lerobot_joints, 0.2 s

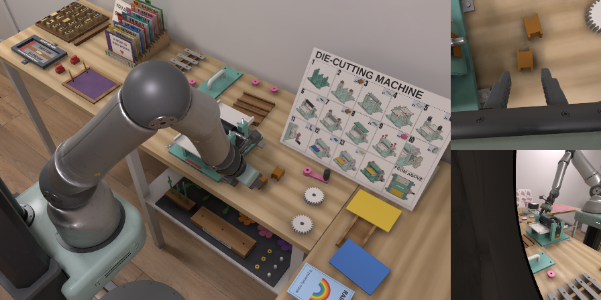R joints 74 37 43 140 26 -16 -62, 414 -197 58, 49 -6 -87, -12 -99 0, 41. Torso joints 531. Camera -168 -634 981, 50 45 -74, 63 -78 -5
{"j1.pos": 73.7, "j2.pos": 37.0, "j3.pos": 42.8, "j4.pos": 140.3, "j5.pos": 25.9, "j6.pos": -16.4, "j7.pos": -62.3, "grip.pos": 38, "t1.pos": 531.1}

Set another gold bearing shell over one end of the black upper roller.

{"j1.pos": 71.0, "j2.pos": 41.2, "j3.pos": 40.7, "j4.pos": 138.1, "j5.pos": 25.1, "j6.pos": -18.6, "j7.pos": -62.8, "grip.pos": 38, "t1.pos": 531.0}
